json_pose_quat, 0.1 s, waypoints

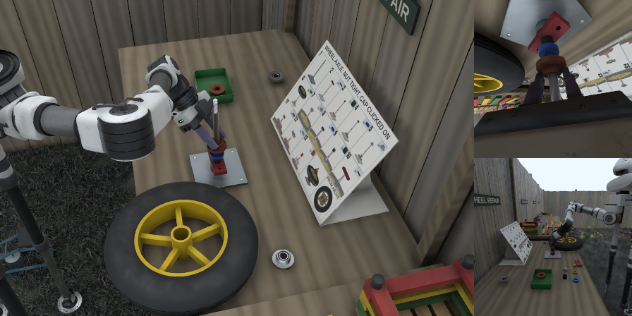R 712 25 920, 51 -39 -76, 61 80 0, 34. Base. Camera 577 -919 1823, 14 69 -71, 98 -19 1
{"arm": {"position": [0.712, 0.025, 0.920], "rotation": [0.326, 0.300, 0.890, -0.110], "gripper": 0.034}, "base": [0.000, 0.000, 0.000]}

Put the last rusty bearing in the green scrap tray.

{"arm": {"position": [0.713, 0.024, 0.949], "rotation": [0.327, 0.305, 0.888, -0.108], "gripper": 0.000}}
